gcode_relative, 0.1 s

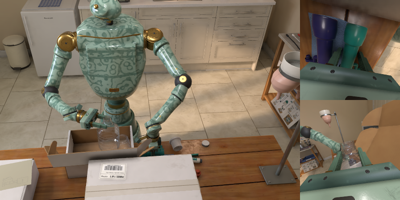R 486 -27 281, 39 92 0, 92 -39 0, 47. L 475 204 20, 1 0 -100, -100 -1 -1, 50. Base. Camera 1565 87 1285, -78 7 -63, 8 100 1

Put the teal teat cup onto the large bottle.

T1 G91 G1 X0.0 Y0.0 Z0.0 A0.0 B0.0 C0.0 S30.2
T2 G91 G1 X0.0 Y0.0 Z0.0 A0.0 B0.0 C0.0 S20.4
